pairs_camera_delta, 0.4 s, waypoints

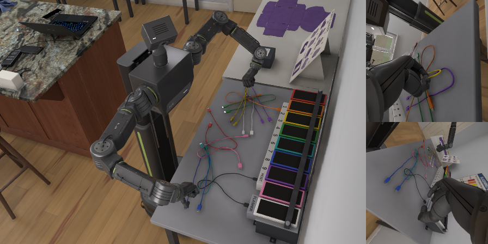R 32 297 1355, 42 72 55, 39 -69 61, 15, tips 14 20 90, 14 59 92, 5 36 63, -8 34 55, -18 33 50. L 378 -190 2010, 25 88 41, 91 -36 22, 0, tips 10 -40 86, 18 -33 87, 6 -38 53, -8 -36 47, -18 -35 43. Base. Camera 1370, -11 -69 -71

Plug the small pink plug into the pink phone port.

R: position x=+0 y=+0 z=+0 rotation rx=+0.0 ry=+0.0 rz=+0.0 grip=-1 thumb thumb_x=+0 thumb_y=+0 thumb_z=+0 index index_x=+0 index_y=+0 index_z=+0 middle middle_x=+0 middle_y=+0 middle_z=-1 ring ring_x=+0 ring_y=+0 ring_z=+0 little little_x=+1 little_y=+0 little_z=+0 | L: position x=+10 y=+5 z=+28 rotation rx=+1.5 ry=-0.4 rz=+0.0 thumb thumb_x=+9 thumb_y=-17 thumb_z=-14 index index_x=+4 index_y=+15 index_z=-16 middle middle_x=+0 middle_y=+0 middle_z=+0 ring ring_x=+0 ring_y=+0 ring_z=-1 little little_x=+0 little_y=+0 little_z=+0 | base forward=+0 left=+0 turn_left=+0.0
